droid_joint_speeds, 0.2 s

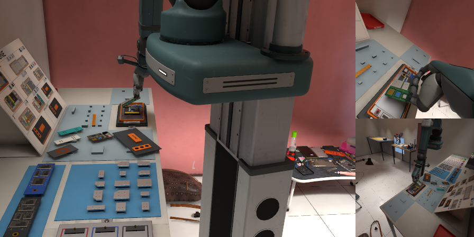R joints 92 58 113 -25 15, 70 -507 76, 16 3 -99, -24 -97 -7, 0, tips 18 35 107, 20 54 109, 7 44 64. Torso joints 803. Base. Camera 355 767 527, -31 -87 -38, -95 32 3

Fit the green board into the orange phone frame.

[-0.03, 0.10, 0.17, -0.26, 0.04, 1.00, 0.000, 0.000, 0.000, 0.000, 0.000, 0.000, 0.000, 0.000, 0.000, 0.000, 0.000, 0.000, 0.00]
